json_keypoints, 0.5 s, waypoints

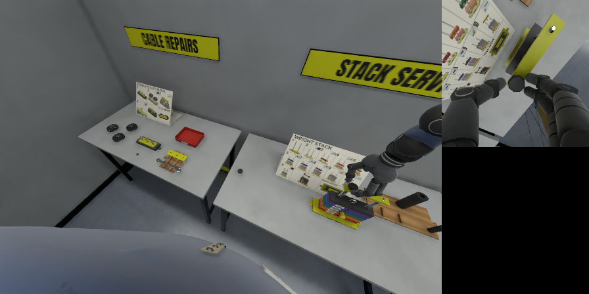R 650 -367 287, -1 1 -100, -88 -48 1, 37, tips 0 -31 177, 15 29 178, -15 29 178. Base. Camera 127 25 886, 59 29 -75, 43 -90 -1
{"arm": {"points": [651.5, -367.9, 407.3, 675.0, -353.3, 287.1, 625.1, -380.6, 287.5], "thumb": [0.0, -30.5, 177.0], "index": [15.2, 28.7, 178.1], "middle": [-15.2, 28.9, 178.4]}, "base": [0.0, 0.0, 0.000]}

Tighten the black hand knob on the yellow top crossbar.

{"arm": {"points": [649.3, -367.6, 407.4, 653.0, -337.7, 287.8, 644.6, -394.3, 287.0], "thumb": [0.0, -31.2, 177.0], "index": [15.2, 28.8, 178.1], "middle": [-15.2, 29.7, 178.4]}}
